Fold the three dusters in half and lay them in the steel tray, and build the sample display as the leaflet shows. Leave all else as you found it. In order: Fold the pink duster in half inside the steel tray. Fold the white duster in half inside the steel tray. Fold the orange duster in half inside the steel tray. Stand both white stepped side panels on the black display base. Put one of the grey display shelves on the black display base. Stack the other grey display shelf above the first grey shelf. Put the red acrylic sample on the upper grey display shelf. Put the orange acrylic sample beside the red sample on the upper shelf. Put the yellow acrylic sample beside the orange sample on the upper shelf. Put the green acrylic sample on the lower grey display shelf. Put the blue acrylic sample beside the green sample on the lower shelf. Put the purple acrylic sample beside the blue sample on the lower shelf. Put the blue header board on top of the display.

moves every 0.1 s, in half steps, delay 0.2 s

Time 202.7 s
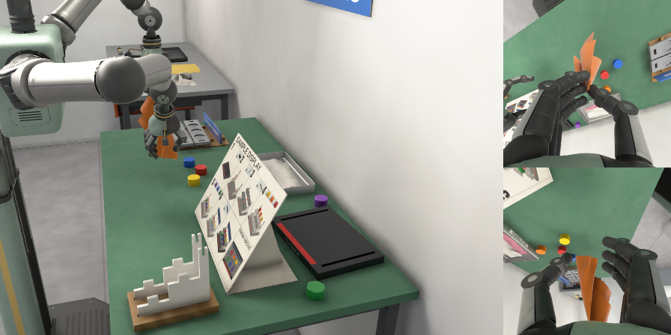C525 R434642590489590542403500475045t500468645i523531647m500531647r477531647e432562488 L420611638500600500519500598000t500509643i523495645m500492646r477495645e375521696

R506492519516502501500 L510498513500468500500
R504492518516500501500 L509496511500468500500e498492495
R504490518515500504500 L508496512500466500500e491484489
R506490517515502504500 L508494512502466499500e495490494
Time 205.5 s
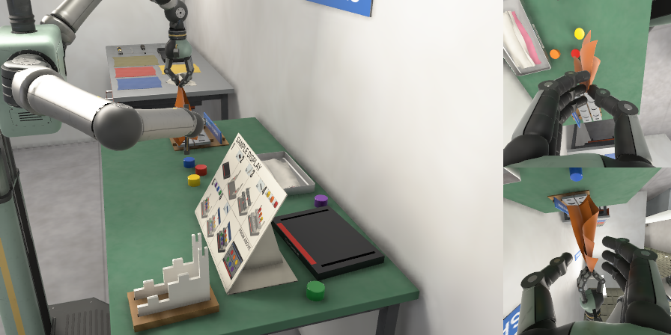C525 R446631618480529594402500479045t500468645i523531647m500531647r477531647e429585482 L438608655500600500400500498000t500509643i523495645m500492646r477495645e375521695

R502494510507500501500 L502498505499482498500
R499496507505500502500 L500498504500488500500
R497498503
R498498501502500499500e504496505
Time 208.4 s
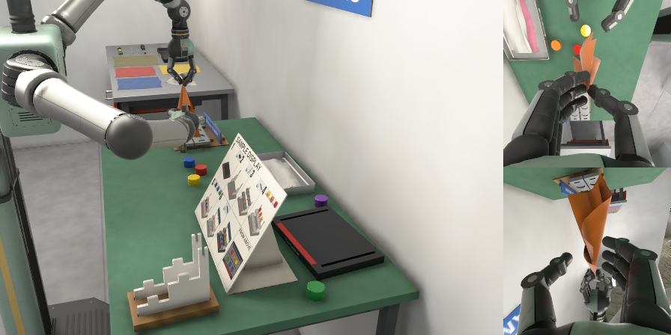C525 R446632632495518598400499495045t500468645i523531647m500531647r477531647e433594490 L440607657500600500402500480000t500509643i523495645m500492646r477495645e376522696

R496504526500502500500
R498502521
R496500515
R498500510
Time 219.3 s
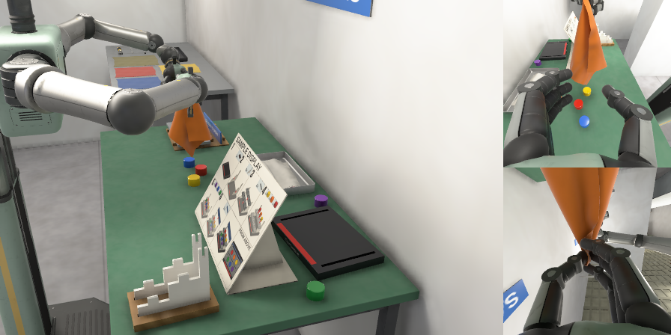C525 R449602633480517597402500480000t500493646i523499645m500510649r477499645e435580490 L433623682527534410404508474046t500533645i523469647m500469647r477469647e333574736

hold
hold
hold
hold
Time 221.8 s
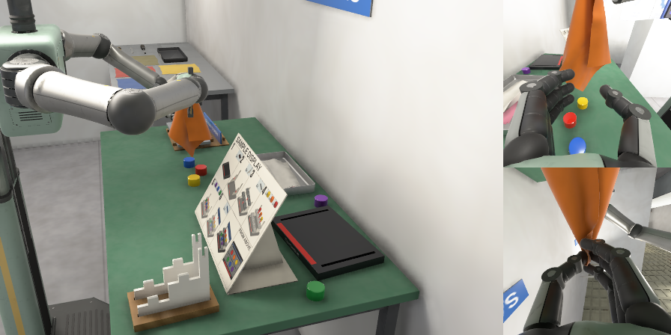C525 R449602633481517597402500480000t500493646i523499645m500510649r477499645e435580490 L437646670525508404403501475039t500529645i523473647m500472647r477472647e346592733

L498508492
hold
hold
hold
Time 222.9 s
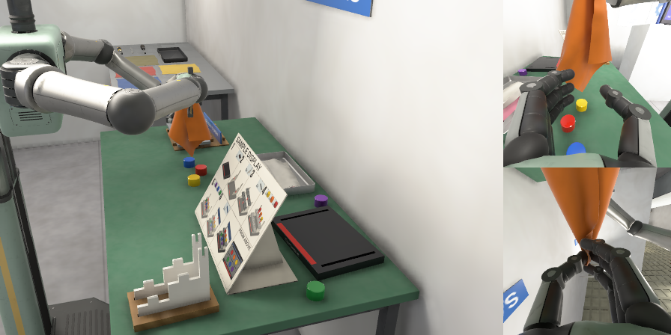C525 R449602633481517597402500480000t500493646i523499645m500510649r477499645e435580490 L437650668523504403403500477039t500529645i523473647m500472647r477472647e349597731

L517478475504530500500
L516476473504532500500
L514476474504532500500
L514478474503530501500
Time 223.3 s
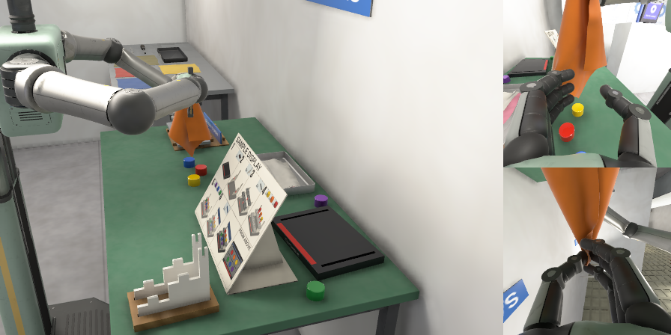C525 R449602633481517597402500480000t500493646i523499645m500510649r477499645e435580490 L440647664505505400400500495039t500529645i523473647m500472647r477472647e361595727

L514478474502530499500
L512482473502526499500
L505486473502518499500
L501490473502512499500
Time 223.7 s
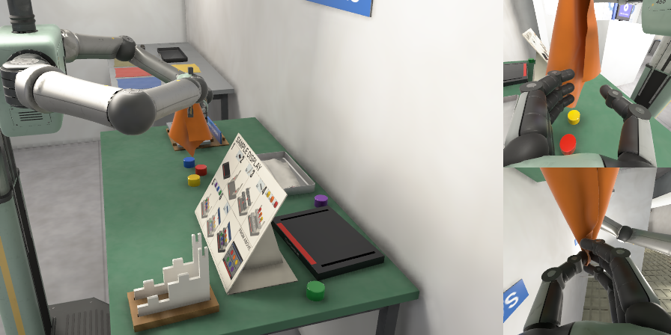C525 R449602633480517597402500480000t500493646i523499645m500510649r477499645e435580490 L443643659485507401401500515039t500529645i523473647m500472647r477472647e376592720

L497494475
L495496474
L493498475
L492498477
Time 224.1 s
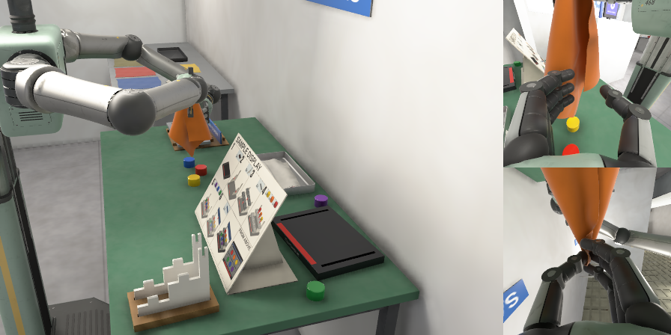C525 R449602632480517597402500480000t500493646i523499645m500510649r477499645e435580490 L444641653472509404404500528039t500529645i523473647m500472647r477472647e382590716

L489498481
L486498484
L483498488
L482498490
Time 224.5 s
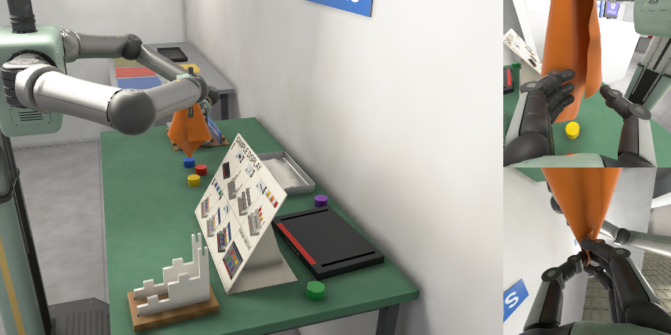C525 R449602632480517597402500480000t500493646i523499645m500510649r477499645e435580490 L443640648472509404404500528039t500529645i523473647m500472647r477472647e381590716

L483498492
L489498494
L491500495
hold
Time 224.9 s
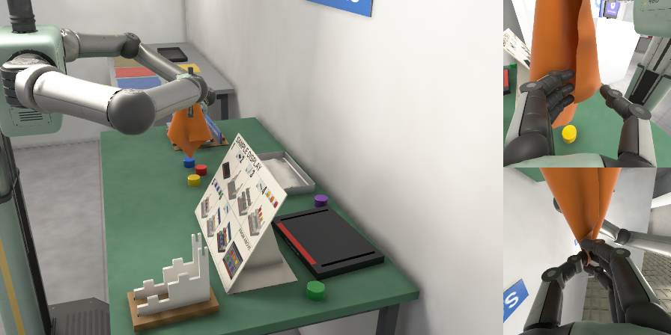C525 R449602632480517597402500480000t500493646i523499645m500510649r477499645e435580490 L440640646472509404404500528039t500529645i523473647m500472647r477472647e379589718

L497498499
hold
hold
hold
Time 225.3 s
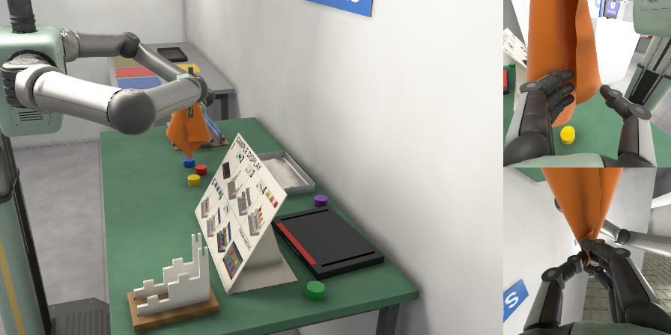C525 R449602632480517597402500480000t500493646i523499645m500510649r477499645e435580490 L439641646472509404404500528039t500529645i523473647m500472647r477472647e379589718

hold
L496498500
L496500500
hold
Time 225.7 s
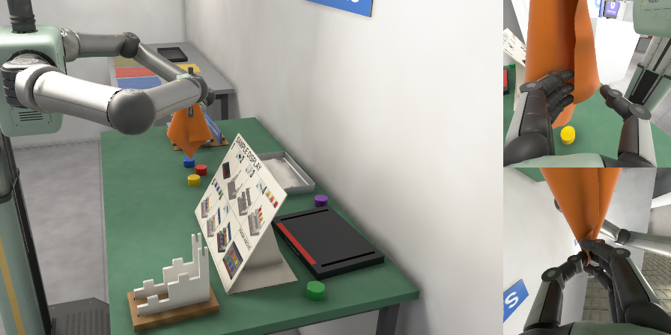C525 R449602632480517597402500480000t500493646i523499645m500510649r477499645e435580490 L439640646472509404404500528039t500529645i523473647m500472647r477472647e379589718

hold
hold
hold
hold
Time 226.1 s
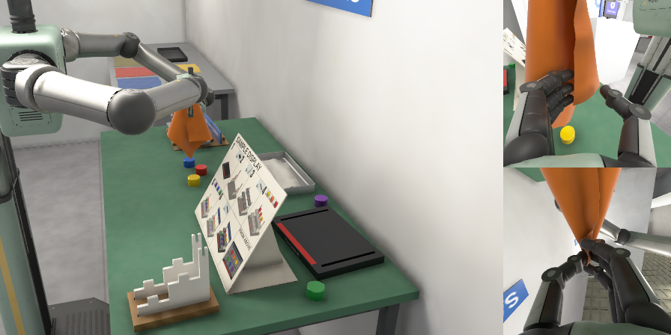C525 R449602632480517597402500480000t500493646i523499645m500510649r477499645e435580490 L439641646472509404404500528039t500529645i523473647m500472647r477472647e379589718

hold
hold
hold
hold
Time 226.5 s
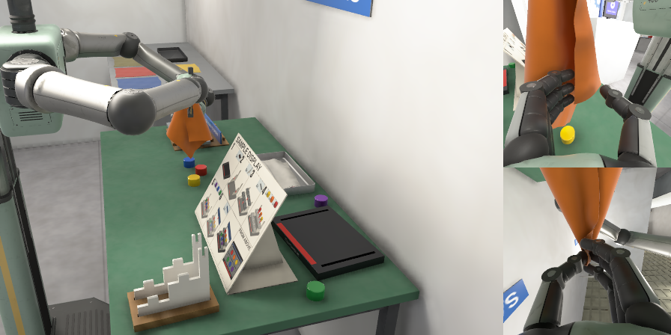C525 R449602632480517597402500480000t500493646i523499645m500510649r477499645e435580490 L439641646472509404404500528039t500529645i523473647m500472647r477472647e379589718

hold
hold
hold
L498498501
hold
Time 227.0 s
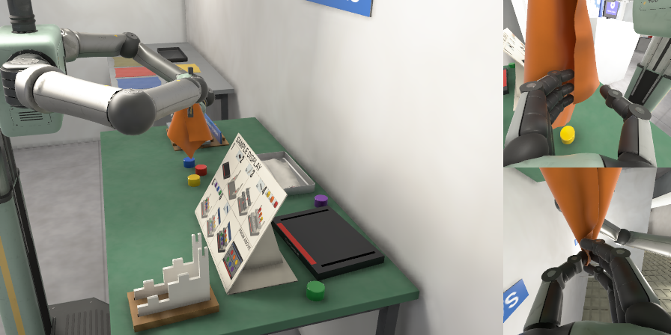C525 R449602632480517597402500480000t500493646i523499645m500510649r477499645e435580490 L439641646472508404404500528039t500529645i523473647m500472647r477472647e379589718

L497498499t500498500i500502500m500503500r500503500
L498498495t500495500i500505500m500505500r500505500
L498498492m500505500r500505500
L498498492t500495500i500505500m500505500r500505500
L497498493t500495500i500505500m500505500r500505500
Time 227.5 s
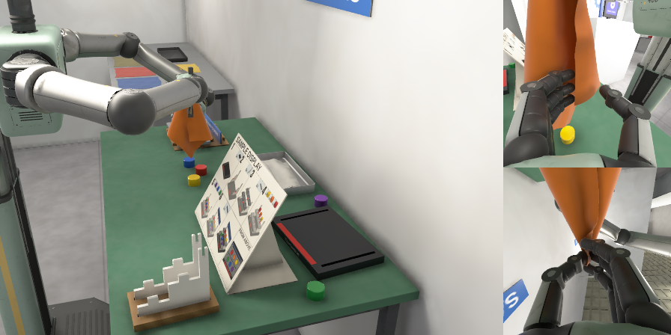C525 R449602632480517597402500480000t500493646i523499645m500510649r477499645e435580490 L439641646472509404404500528036t500528645i523474647m500474647r477474647e379589718

L497498493t500497500i500502500m500502500r500502500
L498498492t500500501
Lt500499500i500501500m500501500r500501500
Lt500493498i500504499m500504499r500505499
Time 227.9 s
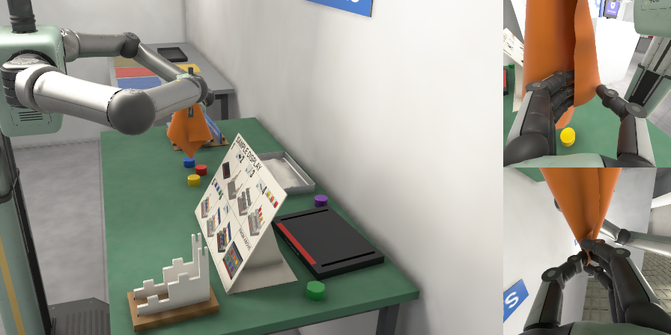C525 R449602632480517597402500480000t500493646i523499645m500510649r477499645e435580490 L439641644472509404404500528025t500522645i523480647m500480647r477480647e379589718

Lt500499500i500501500m500501500r500501500
hold
Lt500501500
Lt500501500
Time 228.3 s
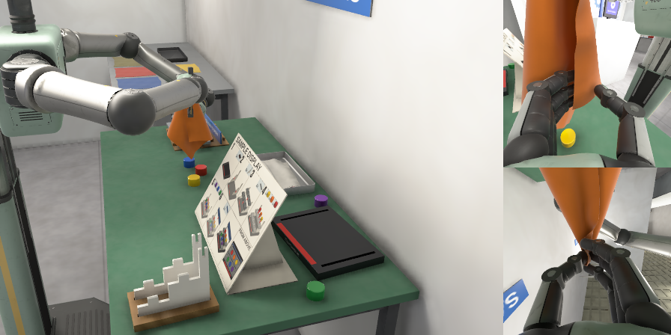C525 R449602632480517597402500480000t500493646i523499645m500510649r477499645e435580490 L439641643472508404404500528021t500520644i523481646m500481646r477482646e379589718

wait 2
Lt500499500i500501500m500501500r500502500
Lt500496500i500505500m500505500r500505500
hold
Lt500496500i500505500m500505500r500505500
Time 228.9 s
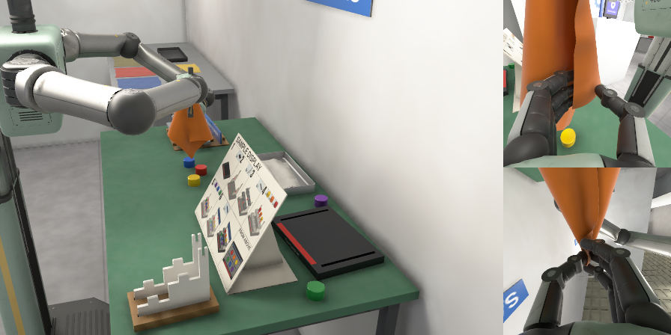C525 R449602632480517597402500480000t500493646i523499645m500510649r477499645e435580490 L439641644472509404404500528022t500521645i523481646m500481647r477481647e379589718

Lt500496500i500505500m500505500r500505500
Lt500496500i500505500m500505500r500505500
Lt500496500i500505500m500505500r500505500
Lt500496500i500505500m500505500r500505500
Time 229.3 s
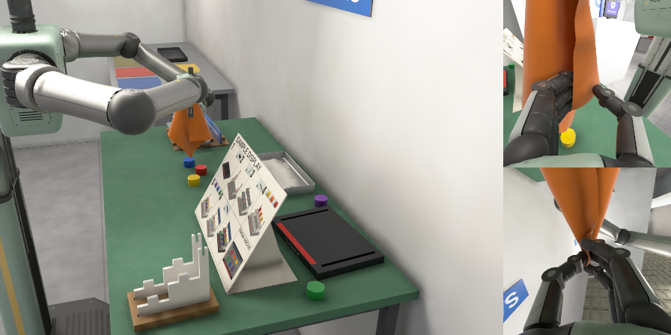C525 R449602632480517597402500480000t500493646i523499645m500510649r477499645e435580490 L439641644472509404404500528012t500517645i523487647m500487647r477487647e379589718

Lt500496500i500505500m500505500r500505500
Lt500496500i500505500m500505500r500506500
Lt500496501i500505500m500505500r500506500
Lt500496501i500505500m500505500r500506500
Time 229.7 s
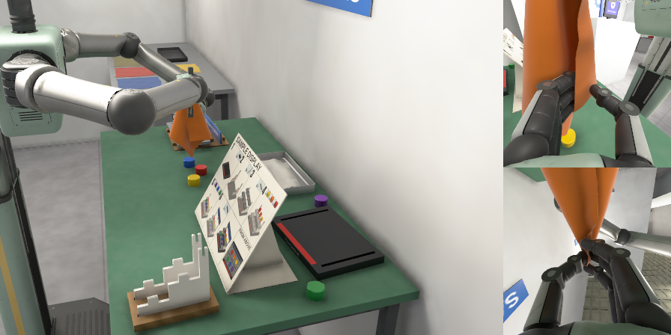C525 R449602632480517597402500480000t500493646i523499645m500510649r477499645e435580490 L439641644472509404404500528002t500512645i523492647m500492647r477493647e379589718

Lt500495500i500505500m500506500
Lt500497499i500501500m500504499r500502500
Lt500493497i500503499m500507497r500503499
Lt500490495i500504498m500508496r500504498
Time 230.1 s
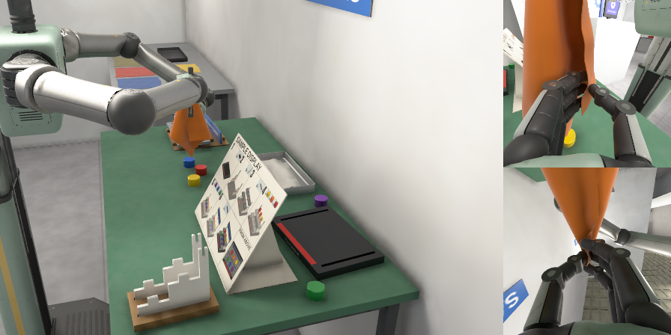C525 R449602632480517597402500480000t500493646i523499645m500510649r477499645e435580490 L439641644472509404404500528000t500511646i523498647m500494649r477499647e379589718

hold
Lt500490496
hold
hold
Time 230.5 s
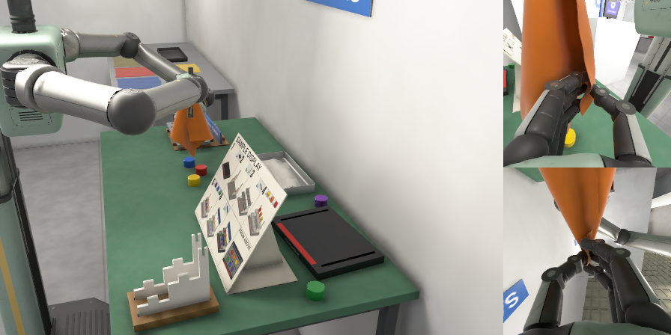C525 R449602632480517597402500480000t500493646i523499645m500510649r477499645e435580490 L439641644472509404404500528000t500510646i523501646m500493648r477502646e379589718

hold
hold
hold
hold
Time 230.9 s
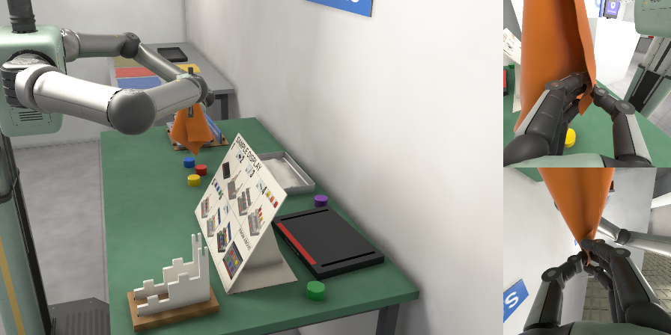C525 R449602632480517597402500480000t500493646i523499645m500510649r477499645e435580490 L439641644472509404404500528000t500509646i523502645m500493648r477503645e379589718

hold
hold
hold
hold
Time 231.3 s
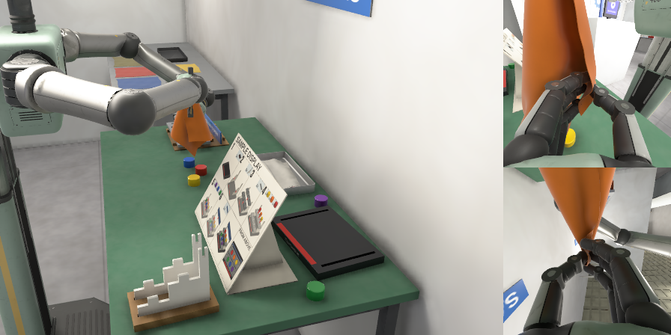C525 R449602632480517597402500480000t500493646i523499645m500510649r477499645e435580490 L439641644472509404404500528000t500509646i523502645m500493649r477503645e379589718

hold
hold
hold
hold
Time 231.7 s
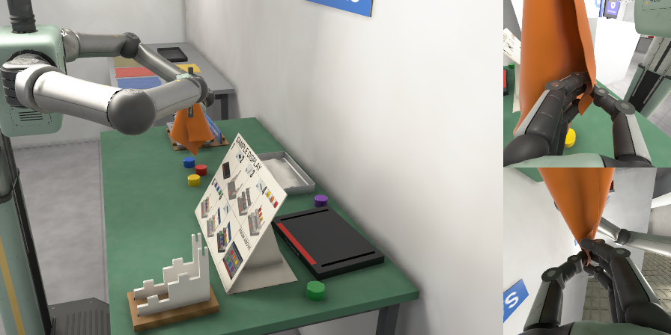C525 R449602632480517597402500480000t500493646i523499645m500510649r477499645e435580490 L439641644472509404404500528000t500509646i523502645m500493649r477503645e379589718

hold
hold
hold
hold
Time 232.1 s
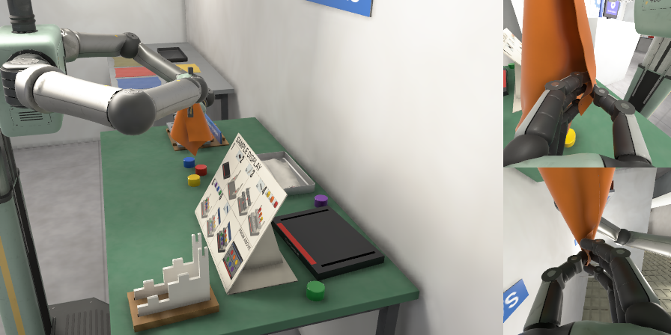C525 R449602632480517597402500480000t500493646i523499645m500510649r477499645e435580490 L439641644472509404404500528000t500509646i523502645m500493649r477503645e379589718

hold
hold
hold
hold
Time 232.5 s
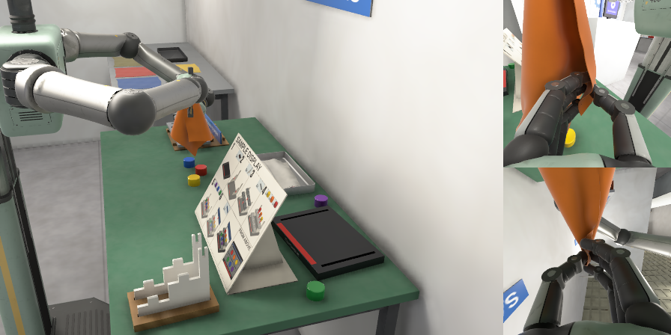C525 R449602632480517597402500480000t500493646i523499645m500510649r477499645e435580490 L439641644472509404404500528000t500509646i523502645m500493649r477503645e379589718

hold
hold
R497500499497500499500 L495498504502498499500
R498502496495498498500 L495496509504494500500
R498504495492498497500 L494496516508488498500
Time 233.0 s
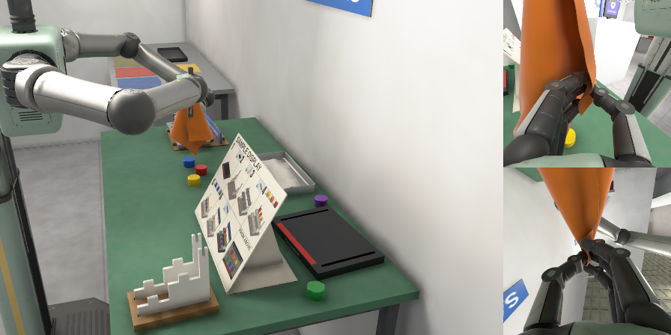C525 R449602632480517597402500480000t500493646i523499645m500510649r477499645e435580490 L439641644472509404404500528000t500509646i523502645m500493649r477503645e379589718

R499504494488498497500 L490494522513482499500
R501506493485496496500 L489492529514476498500
R500508491483496497500 L489492534516474497500
R500510491483496497500 L490492535517474499500
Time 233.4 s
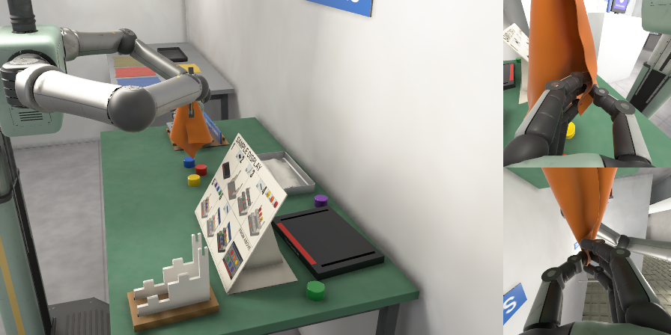C525 R449603632480524595402500479000t500493646i523499645m500510649r477499645e435578490 L438640647481514403402499519000t500509646i523502645m500493649r477503645e374585722

R502510490480496496500 L489490534519474498500
R502510490480496496500 L491488528522478499500e447476524
R502508490482498495500 L492486526525480502500e452478515
R501510488482498495500 L494482520526484504500
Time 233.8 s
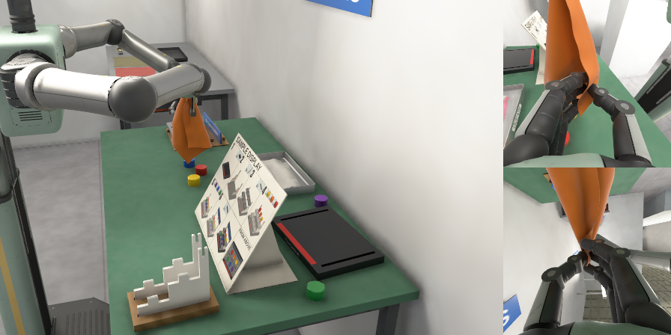C525 R450606630478536590403500476000t500493646i523499645m500510649r477499645e436573492 L437639654500527404400499499000t500509646i523502645m500493649r477503645e361577729

R501510488482498495500 L497476517528488505500
R499508489482498495500 L496476515531490506500
R501510488482498495500 L495476513533490505500e488470499
R502510490482498495500 L495476513531490506500
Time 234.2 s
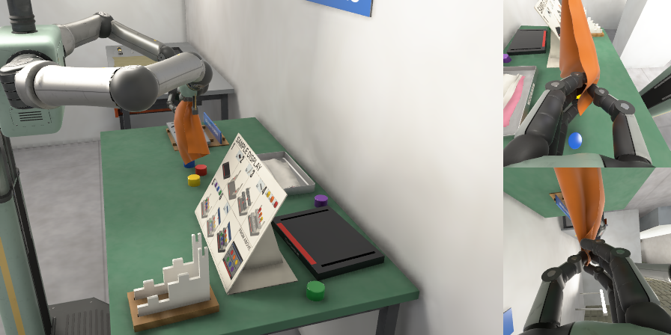C525 R450608628478547585403500475000t500493646i523499645m500510649r477499645e437568494 L436637659511542410401499488000t500509646i523502645m500493649r477503645e352571732

R500510491480498496500 L496474515532490507500
R499510489480498494500 L498474514532490507500
R501510488481498493500e505466524 L498476510531492506500
R500510491482498495500 L497478508533494505500
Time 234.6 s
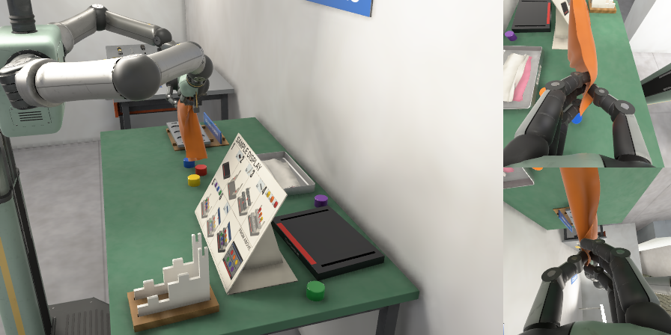C525 R451611626478560577404500473000t500493646i523499645m500510649r477499645e438562498 L436632664515565426402498478000t500509646i523502645m500493649r477503645e348564732

R498510492480500496500 L496478506534494507500
R499510494480500494500 L497478503533496509500
R500510496480500494500 L500478500531498510500
R498510496480500494500 L502480499533498509500
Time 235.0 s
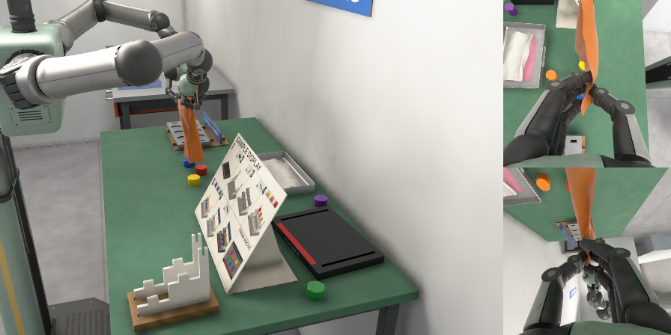C525 R451614624480571567404500472000t500494646i523499645m500510649r477499645e439556503 L435628666516582444404500473000t500509646i523502645m500493649r477503645e351555730

R498510496480500494500 L499480498533500509500
R498510495480500494500 L498480496533500509500
R498510495480500494500 L499480498533500509500e547444448
R497510497480500494500 L499482498530500508500
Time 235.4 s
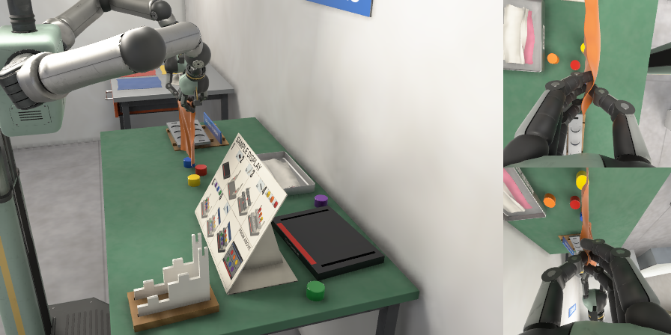C525 R452617623484582555404500472000t500494646i523499645m500510649r477499645e440550510 L435624668510593466404500471000t500509645i523502645m500493649r477503645e359545723

R497506499484500494500 L498486496525500506500
R497504499489500496500 L498490496518500505500
R497502497492500497500 L497494499511500504500
L497496499505500502500
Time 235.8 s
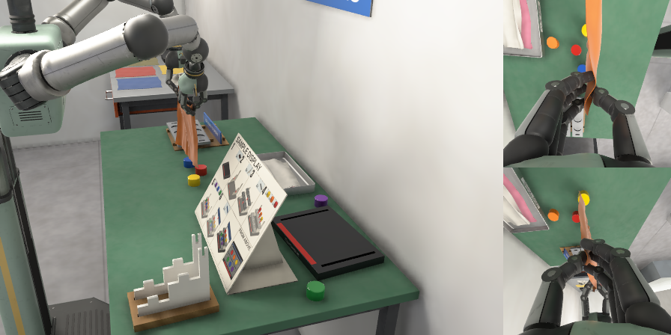C525 R452619622487589544404500472000t500494646i523499645m500510649r477499645e440545518 L436620668504599486404500471000t500509645i523502645m500493649r477503645e367535713

R497500499
hold
hold
hold
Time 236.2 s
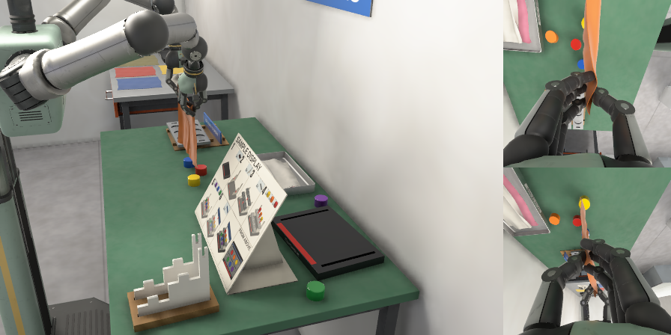C525 R452620622488591541404500472000t500494646i523499645m500510649r477499645e440544520 L435620668502600492404500471000t500509645i523502645m500493649r477503645e370533711

hold
hold
hold
hold
